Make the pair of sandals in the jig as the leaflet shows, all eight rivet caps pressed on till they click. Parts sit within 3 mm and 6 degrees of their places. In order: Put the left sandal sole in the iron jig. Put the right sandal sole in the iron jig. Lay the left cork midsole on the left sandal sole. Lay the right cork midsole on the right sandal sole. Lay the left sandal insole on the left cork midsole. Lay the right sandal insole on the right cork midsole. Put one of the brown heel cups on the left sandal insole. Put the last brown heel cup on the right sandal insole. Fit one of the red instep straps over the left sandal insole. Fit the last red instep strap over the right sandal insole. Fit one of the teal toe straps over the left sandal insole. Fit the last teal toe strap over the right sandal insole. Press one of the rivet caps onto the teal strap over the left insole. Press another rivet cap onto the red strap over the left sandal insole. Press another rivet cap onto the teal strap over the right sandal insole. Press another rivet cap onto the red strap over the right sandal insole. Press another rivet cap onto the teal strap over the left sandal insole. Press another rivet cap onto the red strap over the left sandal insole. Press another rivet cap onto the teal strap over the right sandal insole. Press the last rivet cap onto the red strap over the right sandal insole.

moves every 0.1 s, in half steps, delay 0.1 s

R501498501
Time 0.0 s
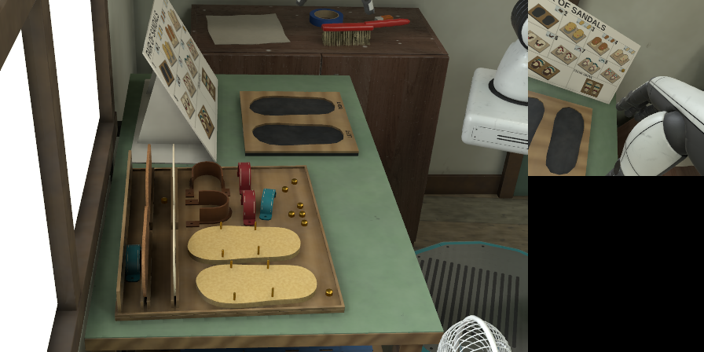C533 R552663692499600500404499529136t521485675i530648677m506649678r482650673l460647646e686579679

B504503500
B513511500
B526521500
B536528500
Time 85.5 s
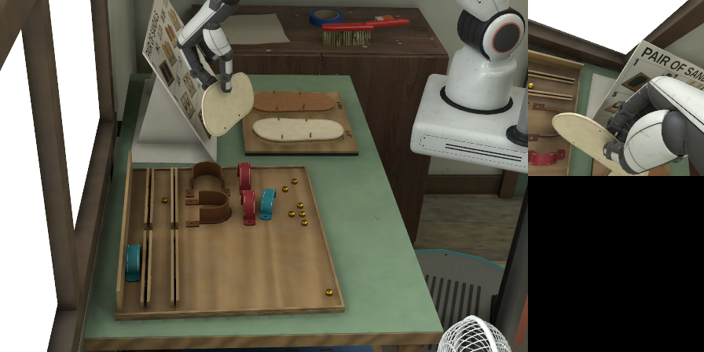C533 R491684624539591488421540546000t522556676i534575678m509576678r485561579l469559572e591593652

R555510622482546466500
R557512623481546468500
R557512623477544469500
R560514626474544472500
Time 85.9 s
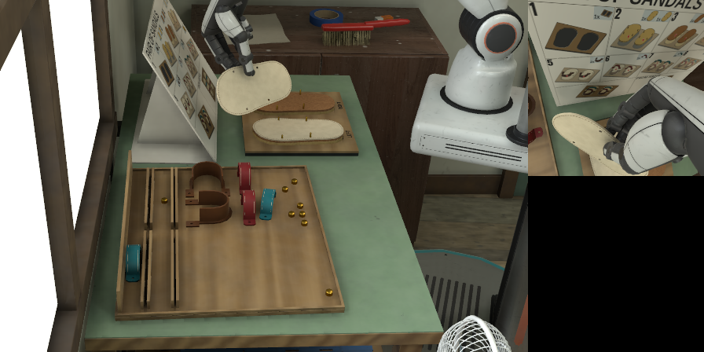C533 R501686645549579462447561559000t522556676i534575678m509576678r485561579l469559572e591592661

R561516622471544475500
R564516622470544477500
R564522622468544481500
R561530619468542484500
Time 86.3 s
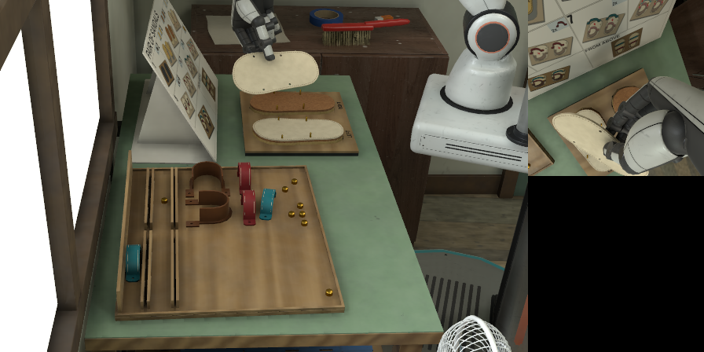C533 R514689670543558431478581555000t522556676i534575678m509576678r485561579l469559572e593591676

R561544610473536488500
R555560599477528492500
R543576571486518495500
R526582542494508497500
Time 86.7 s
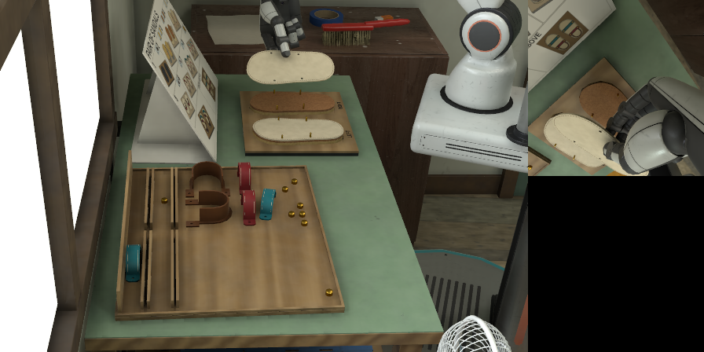C533 R524698691526539412497592540000t521556676i534575678m509576678r485561579l469559572e594593691

R513568518
R506546506503500500500
R503522500
hold
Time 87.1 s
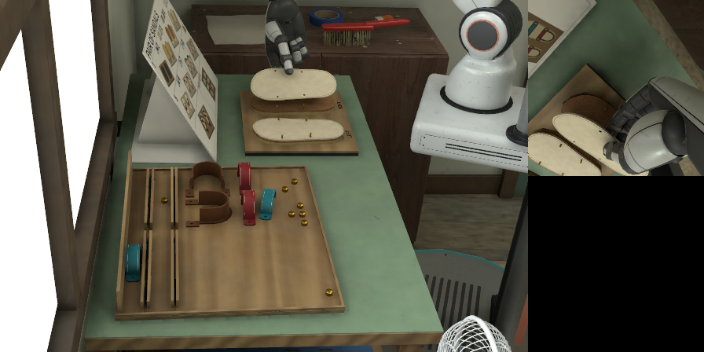C533 R527712695525537411498593538000t522556676i534576678m509576678r485561579l469559572e589599697

hold
hold
hold
R501500499
hold
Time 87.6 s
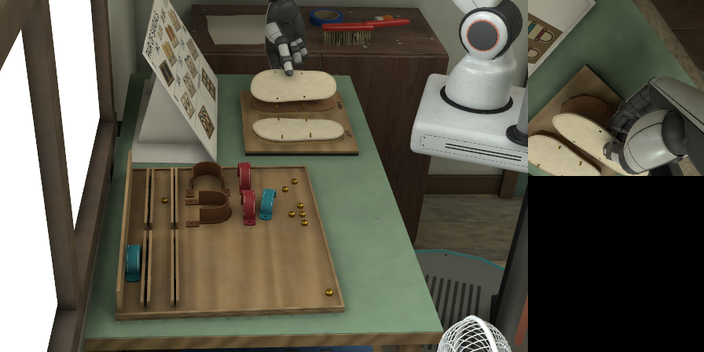C533 R526712695525538411498592539000t522556676i534575678m509576678r485561579l469559572e589599697

R501500499
hold
R501498499
hold
R501500499
R501504499
R503506497
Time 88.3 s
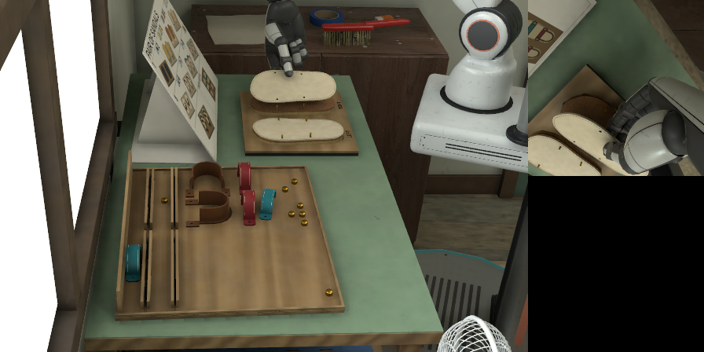C533 R526712695525538411498592539000t522556676i534575678m509576678r485561579l469559572e589599697

R503506497
R503508497
R501508499
R501508499
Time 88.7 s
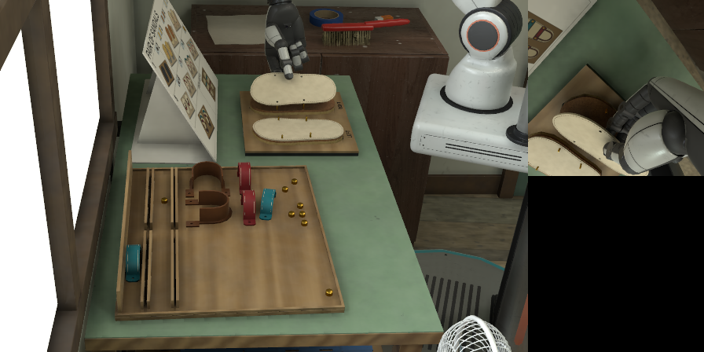C533 R526714694525538411498592539000t522556676i534575678m509576678r485561579l469559572e589599697

R501506499
R503506500
R501502501
R500500503
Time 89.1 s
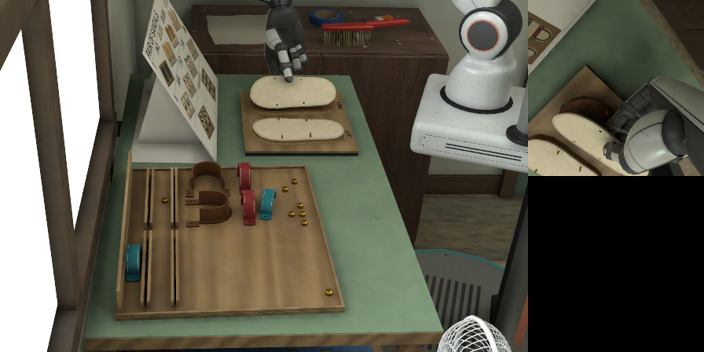C533 R526716694525538411498592539000t522556676i534575678m509576678r485561579l469559572e588600697

R503500503
hold
R501500501
hold
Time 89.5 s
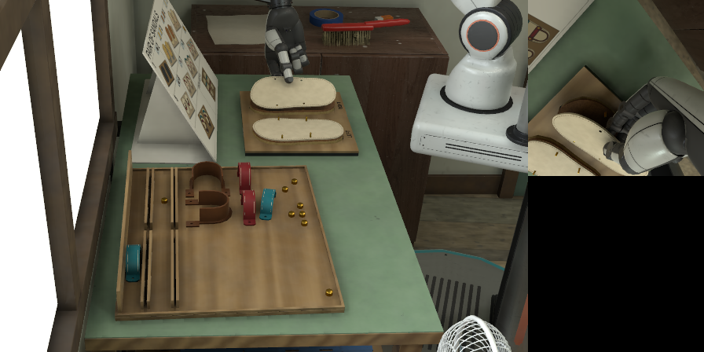C533 R527716695525538411498592539000t522556676i534575678m509576678r485561579l469559572e588600698

hold
hold
hold
R503500500t501505498i499498499m500498499
Rt500499500i500500501m500499500
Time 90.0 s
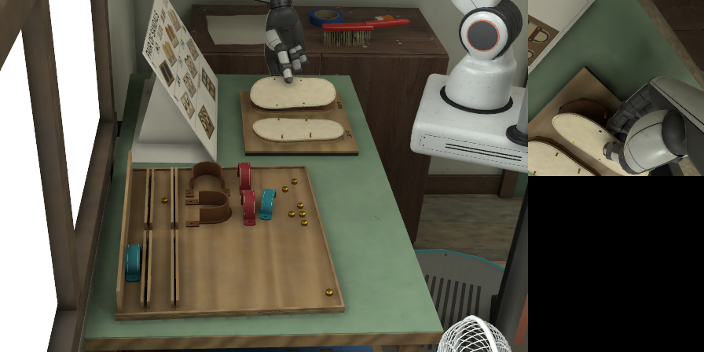C533 R526717695525538411498592539000t522556676i534576678m509576678r485561579l469559572e588600698

Ri500501500m500501500
Rt500499500i500501500m500502500
Rt500498500i500502500m500503500
Rt500497500i500503500m500503500
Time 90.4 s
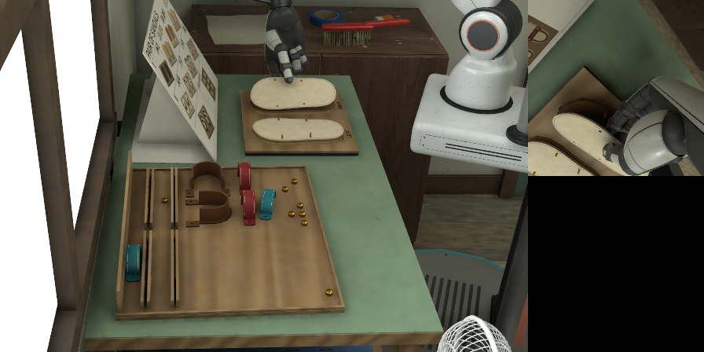C533 R527717695525538411498592539002t521554676i534577678m509578678r485561579l469559572e588601698

Rt500496500i500506500m500506500r500498505l501498505
hold
Rr500497509l501497508
Rr500499506l500499505
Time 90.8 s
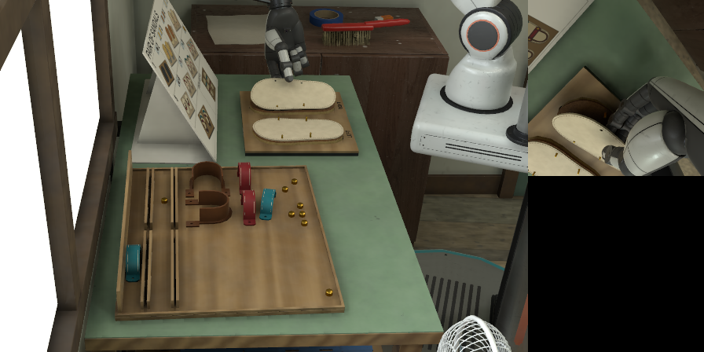C533 R527717695525538411498592539012t521550676i534583678m509583678r486559584l469557577e588600698

R500500500m500502500r500501505l500500504
Rr500500503l501500502
R501500499503498500500r500500503l501500502
R503498497511498500500m501502501l501500502
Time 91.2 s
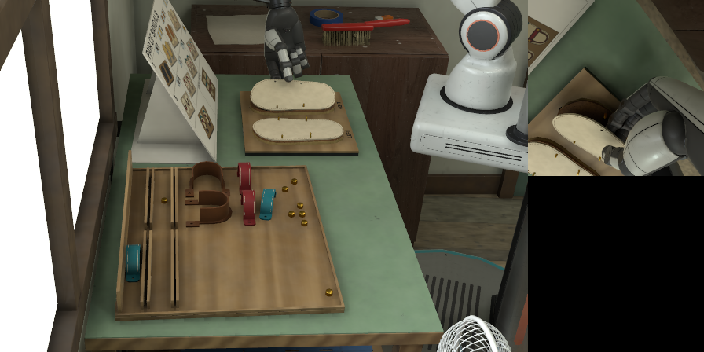C533 R526717695525539411498592539013t521550676i534584678m509584677r486558591l469556582e587601698

R503496497518500501500r500499502l500500502
R501496499523500502500
R501498501526500502500m500499500
R502498504527500504500
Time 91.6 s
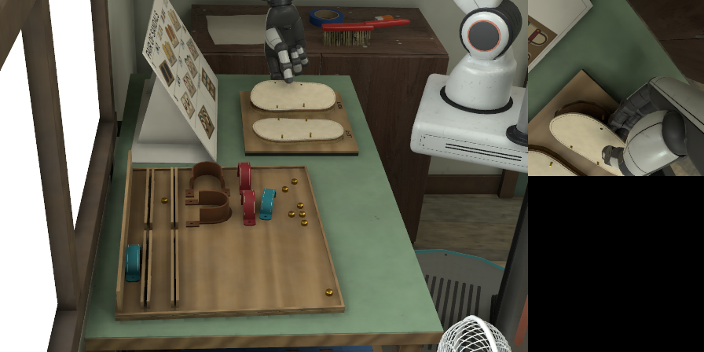C533 R526717695525551418497586552014t521550676i534584678m510586678r486557594l469556584e590597694

R503498506526500502500
R502498507524500501500
R500500511523500502500l501499500
R502500516520500502500
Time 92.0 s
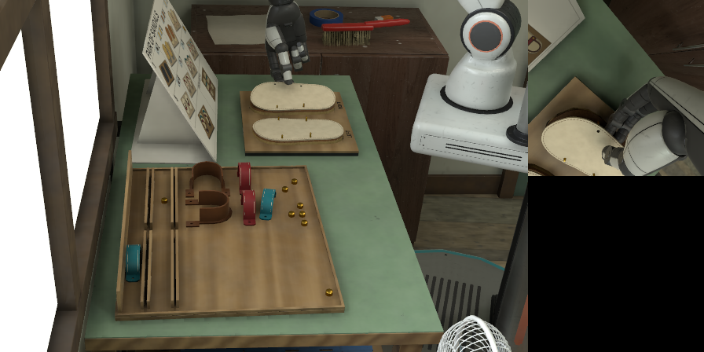C533 R526718698524565428496575567013t521550676i534584678m509585678r486557594l469556584e594593688

R502498516513500501500
R502498507506498500500
hold
hold
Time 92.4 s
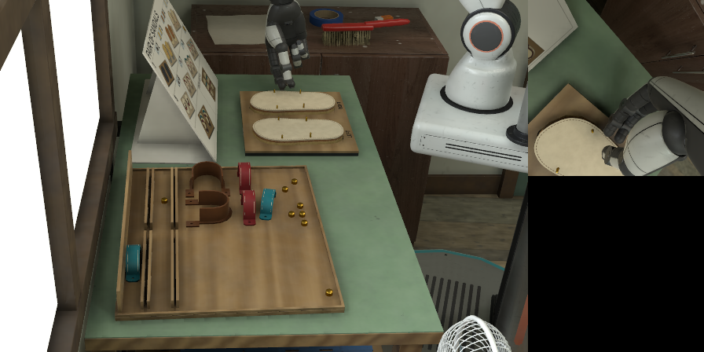C533 R526718700524571434495569572013t521550676i534584678m509585678r486557594l470555584e595591686

R500476494t500494501i500506500m500505500
R497454483500498500500t500488501i500511500m500511500
R485446449504488501500t500484501i500516500m500515500
R472456416506476503500t500483500i500517500m500517500
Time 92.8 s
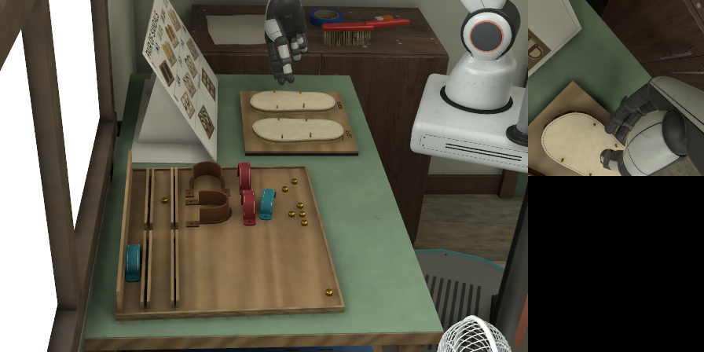C533 R525712698524571434494569573030t521541677i534592678m509593678r486557594l470555584e597590684

R462468395509458505500t500483500i500517500m500517500
R463480393510444507500t500484500i500515500m500515500
R466488399512438508500
R471492406510436512500
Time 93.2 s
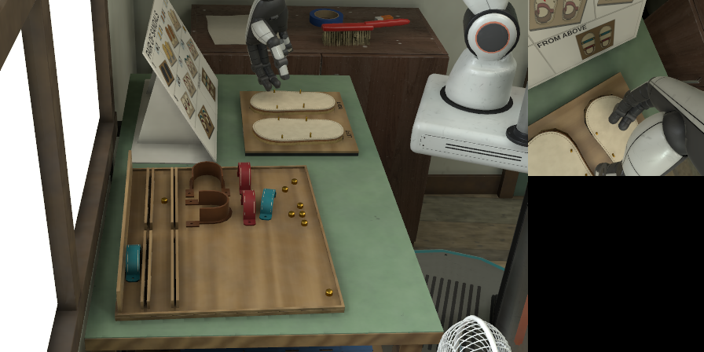C533 R518707676541577452467562571073t521520677i534614678m509614678r486557594l470555584e598588675

R475494413506436514500
R477494417506436514500
R475494416505438515500
R478494416500438517500
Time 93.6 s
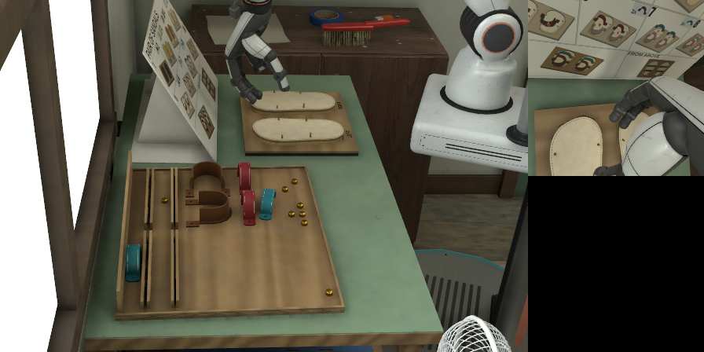C533 R512706659551584481431553550077t521517677i534616678m509616678r486557594l470555584e597588666

R481494416499436518500
R481494416499438518500
R481496418496438518500
R481496418492436517500
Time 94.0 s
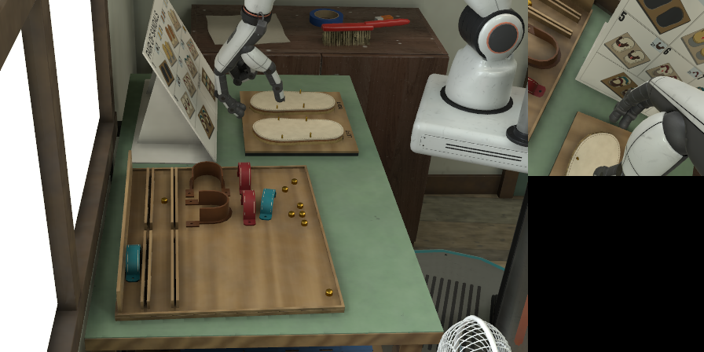C533 R507705641544590506410543511077t521517677i534616678m509616678r486557594l470555584e599587659

R483496423490438516500
R481496424489438517500
R483496423488438516500
R481496424485438513500
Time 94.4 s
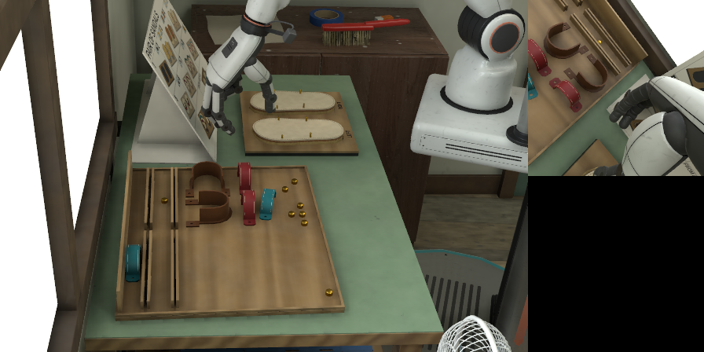C533 R502705624527594520412532465077t521517677i534616678m509616678r486557594l470555584e600587656

R480496426483438512500
R480496428482438510500
R481496430480440509500
R478496430480440506500
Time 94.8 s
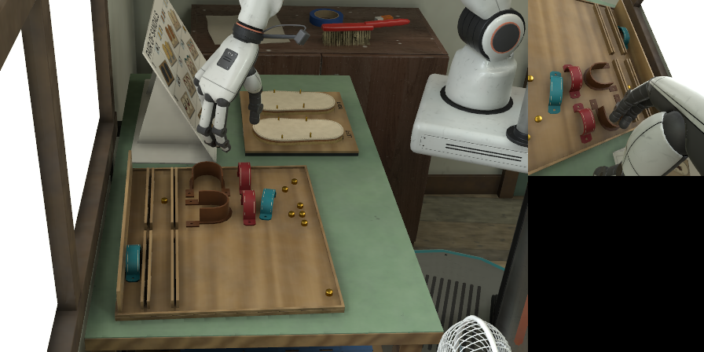C533 R497705607510598520437522425077t521517677i534616678m509616678r486557594l470555584e596590653

R477496428479440505500
R476498427479438502500
R473502421479440499500
R470506413480444498500
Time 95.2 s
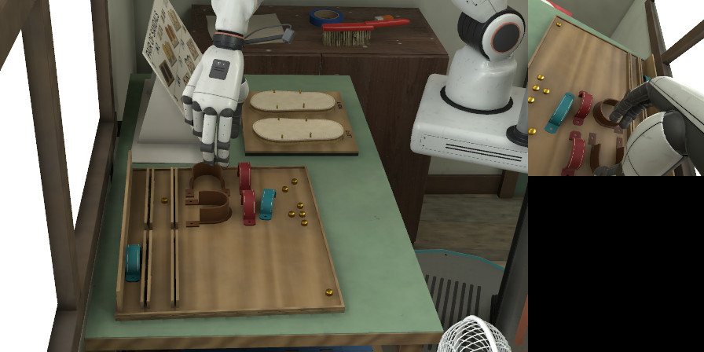C533 R491704590500599510478510403078t521517677i534616678m509616678r486557594l470555584e586598649

R468518409483454498500
R470530410489468497500
R480540437491484497500
R491542472
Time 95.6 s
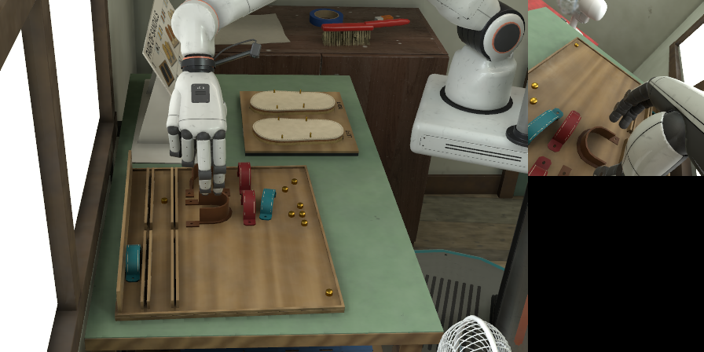C533 R485709570500600502509502400078t521517677i534616678m509616678r486557594l470555584e570617640

R496528496496500502500
hold
R500498503
hold
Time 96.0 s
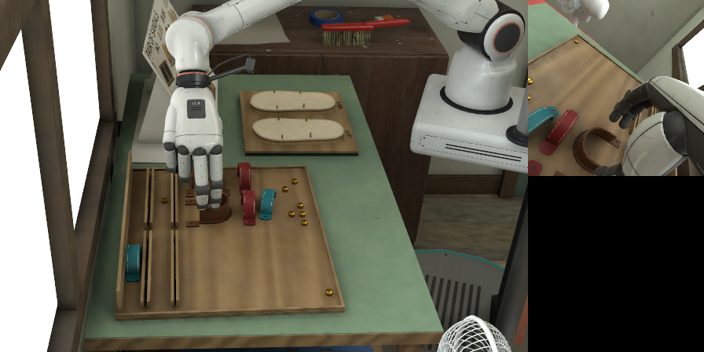C533 R483714568500600501511501401078t521517677i534616678m509616678r486557594l470555584e567623638

hold
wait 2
R502496504
hold
hold
